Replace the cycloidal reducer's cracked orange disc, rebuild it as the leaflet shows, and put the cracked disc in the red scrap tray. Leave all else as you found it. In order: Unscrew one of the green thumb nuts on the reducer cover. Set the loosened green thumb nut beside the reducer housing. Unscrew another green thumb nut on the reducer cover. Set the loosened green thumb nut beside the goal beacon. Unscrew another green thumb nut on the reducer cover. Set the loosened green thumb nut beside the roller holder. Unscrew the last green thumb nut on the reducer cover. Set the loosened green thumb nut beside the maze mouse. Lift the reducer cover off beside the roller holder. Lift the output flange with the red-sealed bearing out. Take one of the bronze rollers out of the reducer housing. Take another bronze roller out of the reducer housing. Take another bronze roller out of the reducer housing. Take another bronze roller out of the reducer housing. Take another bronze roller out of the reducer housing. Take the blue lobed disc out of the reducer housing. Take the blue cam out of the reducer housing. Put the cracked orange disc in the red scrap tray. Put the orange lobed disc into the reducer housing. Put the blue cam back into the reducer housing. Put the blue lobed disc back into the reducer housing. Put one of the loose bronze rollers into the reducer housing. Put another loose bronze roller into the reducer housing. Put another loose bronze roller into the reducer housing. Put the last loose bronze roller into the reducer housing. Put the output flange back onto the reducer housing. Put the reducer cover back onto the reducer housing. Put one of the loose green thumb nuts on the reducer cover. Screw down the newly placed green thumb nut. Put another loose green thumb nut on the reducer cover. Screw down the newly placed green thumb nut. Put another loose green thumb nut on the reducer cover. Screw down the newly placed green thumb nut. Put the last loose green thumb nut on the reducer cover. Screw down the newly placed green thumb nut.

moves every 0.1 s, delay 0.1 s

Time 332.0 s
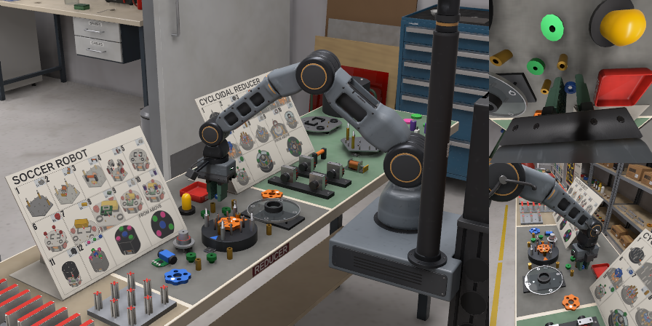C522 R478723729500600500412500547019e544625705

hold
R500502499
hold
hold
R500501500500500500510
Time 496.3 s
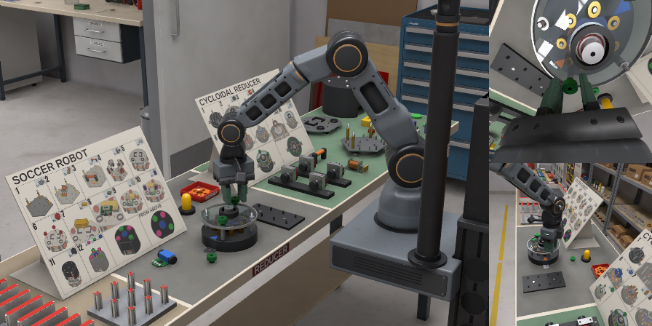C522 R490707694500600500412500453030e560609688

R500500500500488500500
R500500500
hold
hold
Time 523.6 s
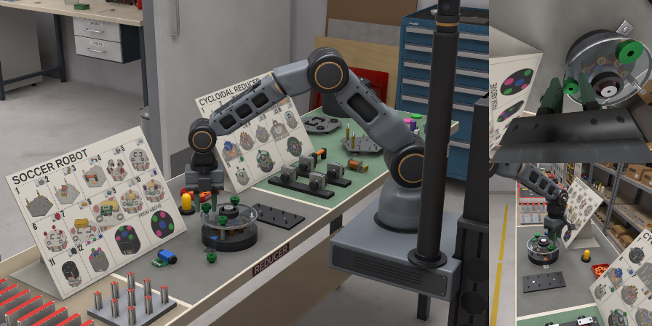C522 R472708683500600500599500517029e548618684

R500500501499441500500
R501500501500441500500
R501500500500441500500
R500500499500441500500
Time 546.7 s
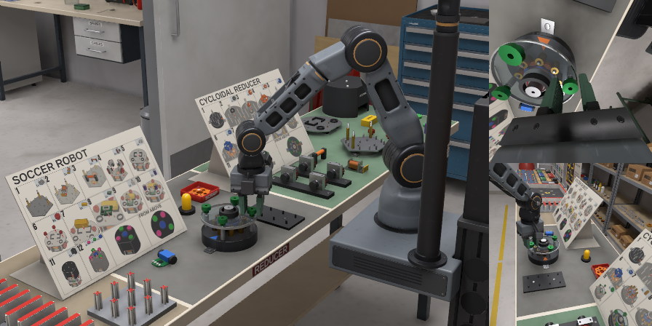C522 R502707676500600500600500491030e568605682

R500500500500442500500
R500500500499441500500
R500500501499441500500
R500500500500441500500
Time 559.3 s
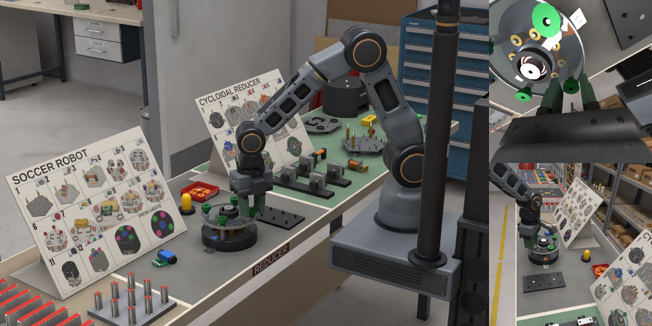C522 R501707676500600500584501555030e568605682

R500500500500442500500
R500500500500441500500
R500500500500440500500
R500500500500441500500
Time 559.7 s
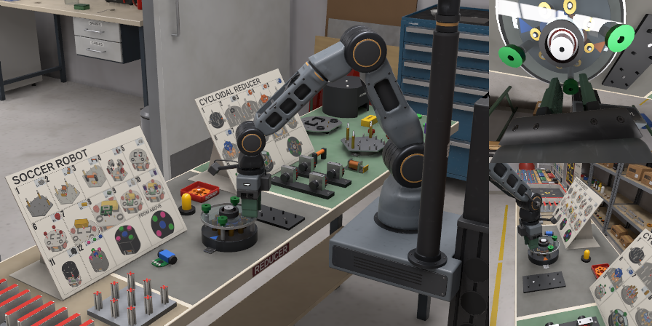C522 R501707676500600500511500599030e568605682

R500500500500441500500
R500500500500441499500
R500500500500441499500
R500500500499441500500
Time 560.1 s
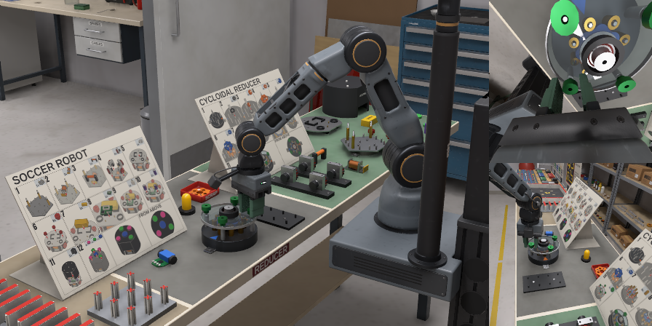C522 R501707676500600500429500570030e568605682

R500500500499442500500
R500500500500440500500
R500500500500441500500
R500500500499441500500
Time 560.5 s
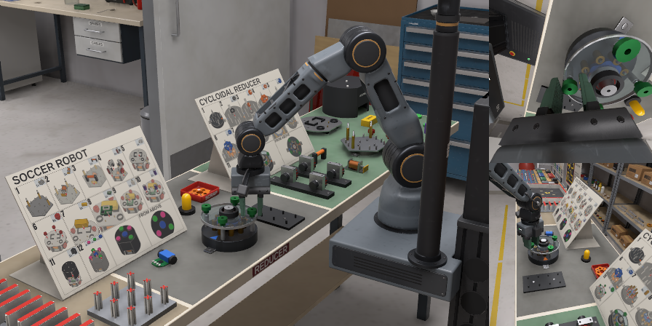C522 R501707676500600500401500488030e568605682

R500500501499442500500
R500500500500444500488
R500500500500465500500
hold
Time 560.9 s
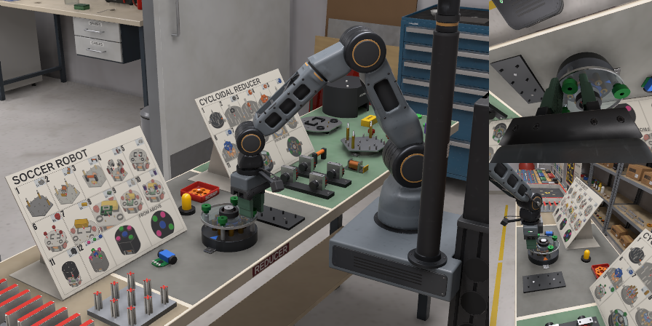C522 R501707676500600500441500419030e568605682

R500500500500499500500
hold
hold
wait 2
R500499499500525500500
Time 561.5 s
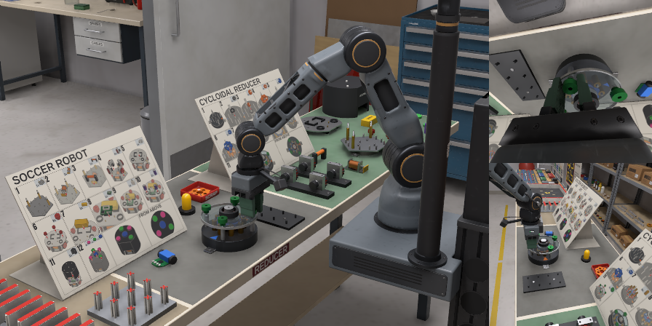C522 R501707676500600500444500417023e568605682

R500500499500550500500
R500500499500558501500
R500500500501560500500
R499500500500560500500
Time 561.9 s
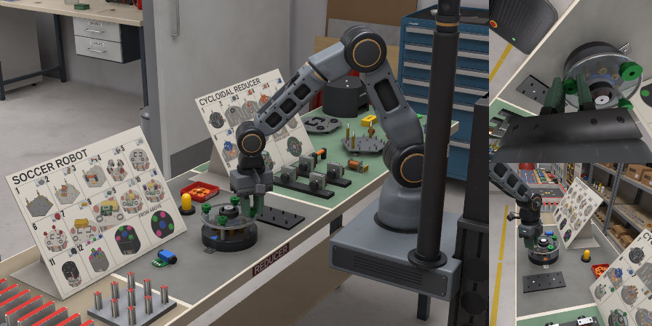C522 R502707676500600500404500472023e568605682

R499500500500560500500
R499500500500560500500
R499500500501559500500
R499500500501559500500
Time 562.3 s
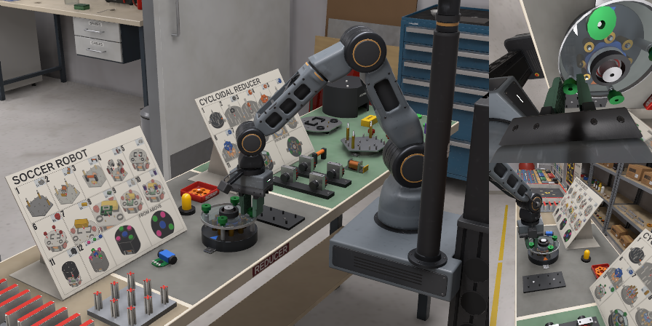C522 R502707676500600500419500558023e568605682

R499500500500559500500
R499500500500559500500
R499500500501559500500
R499500500501559500500
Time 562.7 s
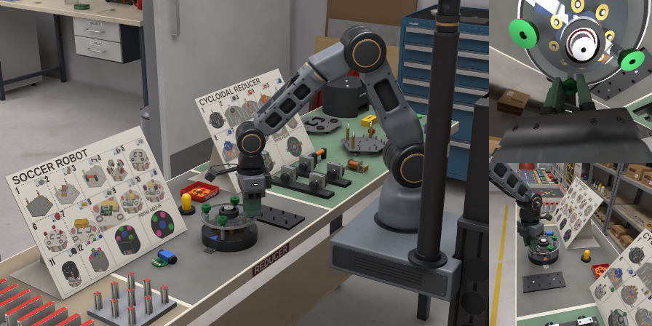C522 R502707676500600500494500600023e568605682

R499500500501559500500
R499500500501559500500
R499500500501558500500
R499500500501559500500
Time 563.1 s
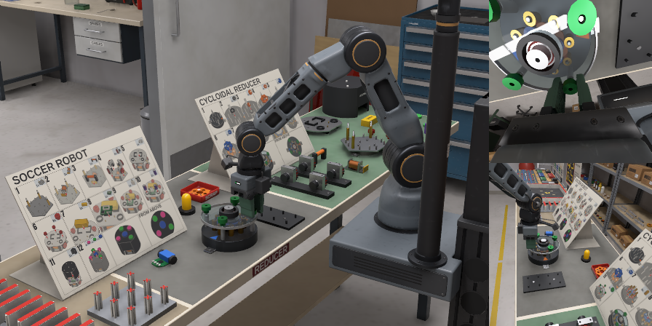C522 R502708676500600500574500567023e568605682

R499500500501559500500
R499500500501559500500
R499500500501558500500
R499500500501558500500
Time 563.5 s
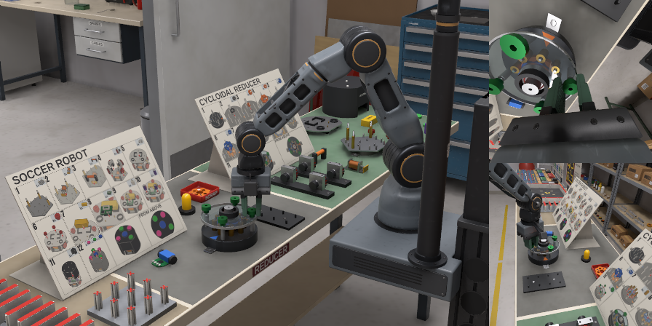C522 R502708676500600500599500485023e568605682

R499500500501559501500
R499500500501560501500
R499500500500555500510
R499500500500535500507
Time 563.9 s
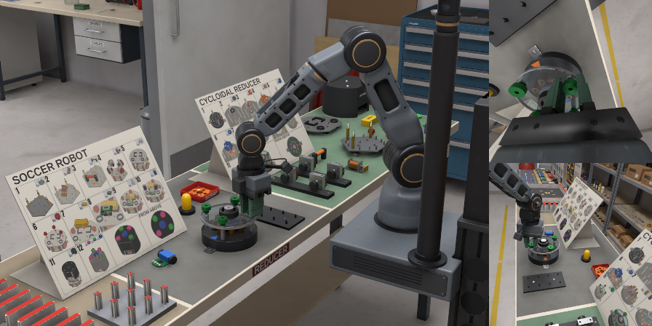C522 R502708676500600500551500414023e568605682

hold
R500500500500502500500
R501500500500496500500
R500500500500475500500
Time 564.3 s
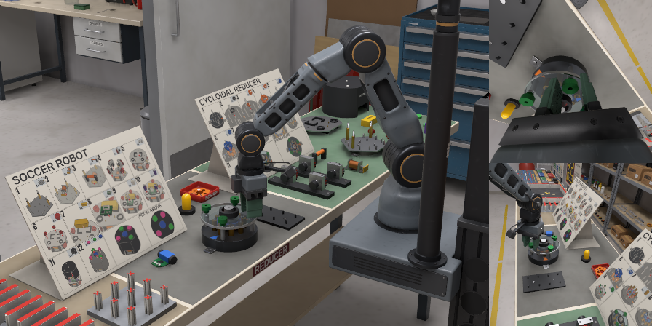C522 R501708676500600500532500405030e568605682

R500499500500453500500
R500500500500443500500
R500500500499442500500
R500500500499441500500
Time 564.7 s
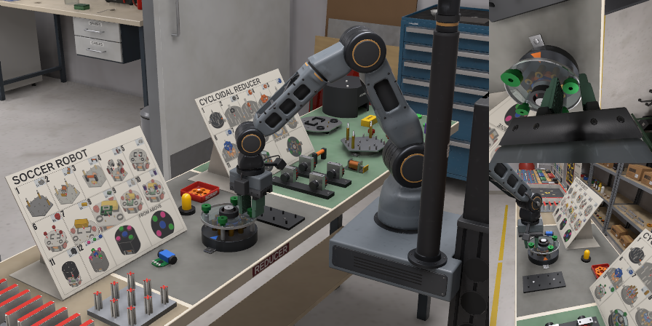C522 R501708676500600500586500448030e568605682

R500500501500441500500
R500500500500442500500
R500500500499442500500
R500500500499440500500
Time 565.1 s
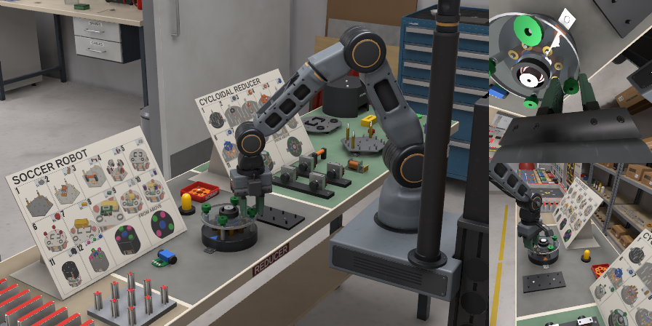C522 R501708676500600500594500534030e568605682

R500500500500441500500
R500500500500441500500
R500500500499441500500
R500500501499441500500
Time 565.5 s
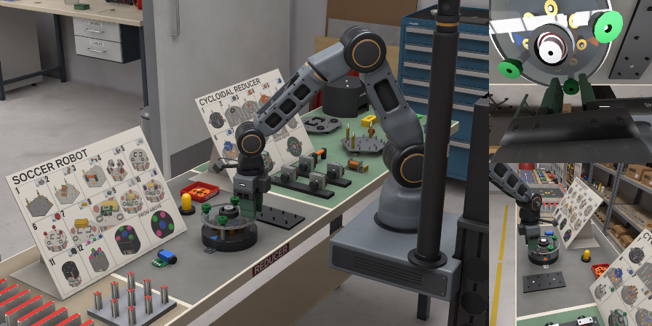C522 R501708676500600500532500595030e568605682

R500500500500441500500
R500500500500441500500
R500499500500441500500
R500499500500441500500
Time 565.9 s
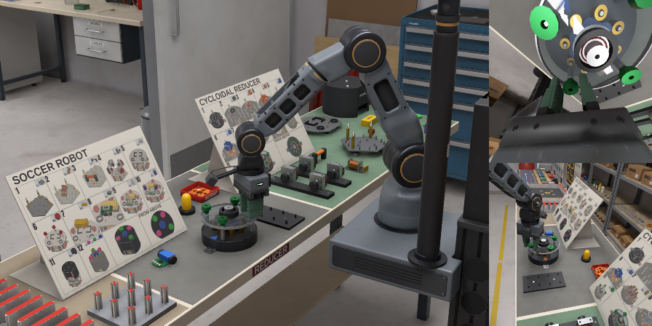C522 R501708676500600500446500584030e568605682

R500500500500441500500
R500500500499441500500
R500500500499441500500
R500500500500441500500
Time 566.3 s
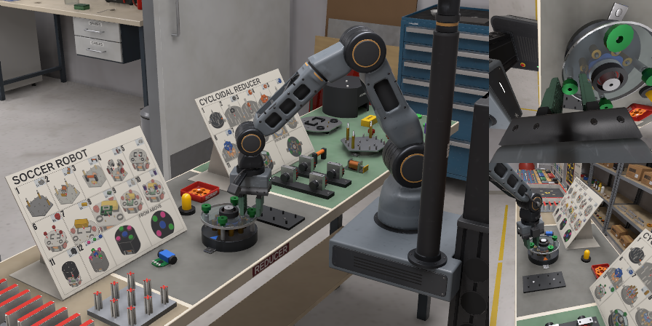C522 R501707676500600499401500511030e568605682

R500500500500441500500
R500500500500442500500
R500500501500446500489
R501500500500465500500
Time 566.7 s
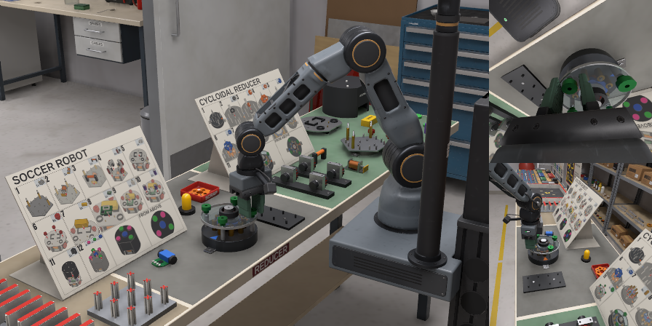C522 R501707676500600500428500430030e568605682

R500500500499488500500
hold
R500500500500500500500
hold
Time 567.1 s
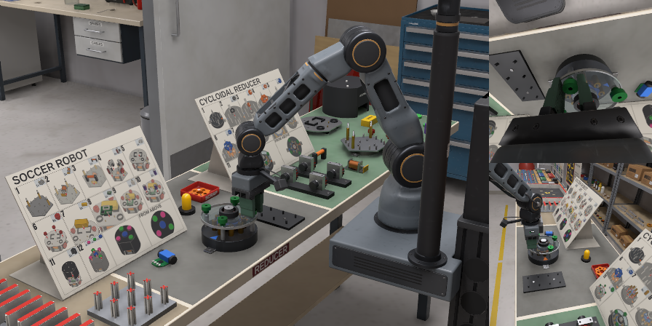C522 R501708676500600500444500417024e568605682

R500500500500504500500
R500500500500525500500
R500500500500547500500
R500500500501558500500
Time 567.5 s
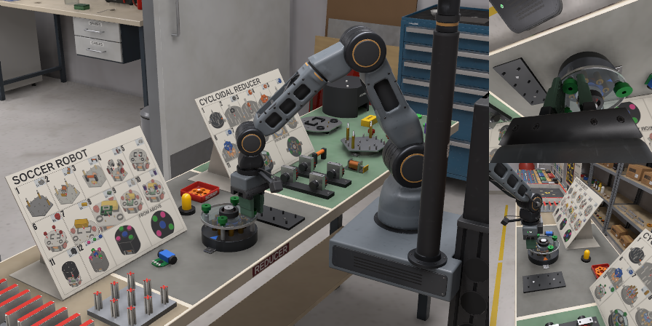C522 R501708676500600500425500434023e568605682

R500500500501560500500
R499500499500559500500
R499500499500558500500
R499500499500559500500
